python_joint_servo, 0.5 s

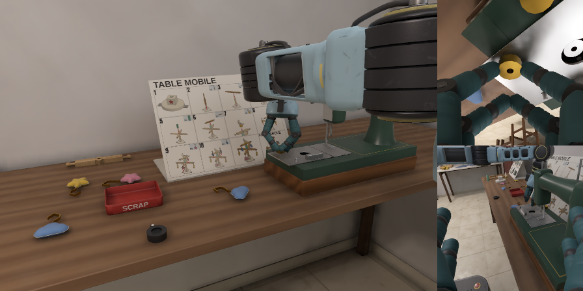R joints -7 44 39 102 -45 99 -147, 369 -337 265, 19 98 -7, 98 -20 -9, 112, tips 19 -66 131, 19 66 131, -19 66 131, -19 -66 131. L joints 84 9 -84 51 83 -105 95, 544 103 95, -21 15 -97, -60 -80 1, 17, tips 19 17 131, 19 -17 131, -19 -6 127, -19 6 127. Torso joints 614. Camera -162 516 370, 90 -31 -31, -33 -94 -2
right.servo_j([-0.127, 0.772, 0.672, 1.776, -0.785, 1.734, -2.572])
right.gripper.move(0.112)
right.move_thumb(0.019, -0.066, 0.131)
right.move_index(0.019, 0.066, 0.131)
right.move_middle(-0.019, 0.066, 0.131)
right.move_ring(-0.019, -0.066, 0.131)
left.servo_j([1.458, 0.161, -1.465, 0.898, 1.456, -1.829, 1.655])
left.gripper.move(0.017)
left.move_thumb(0.019, 0.017, 0.131)
left.move_index(0.019, -0.017, 0.131)
left.move_middle(-0.019, -0.006, 0.127)
left.move_ring(-0.019, 0.006, 0.127)
torso.move(0.614)

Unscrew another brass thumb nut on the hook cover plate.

right.servo_j([-0.126, 0.773, 0.673, 1.776, -0.784, 1.734, -2.571])
left.servo_j([1.369, 0.265, -1.286, 0.975, 1.526, -1.751, 2.751])
left.gripper.move(0.003)
left.move_thumb(0.019, 0.014, 0.130)
left.move_index(0.019, -0.012, 0.129)
left.move_middle(-0.019, -0.004, 0.126)
left.move_ring(-0.019, 0.004, 0.126)
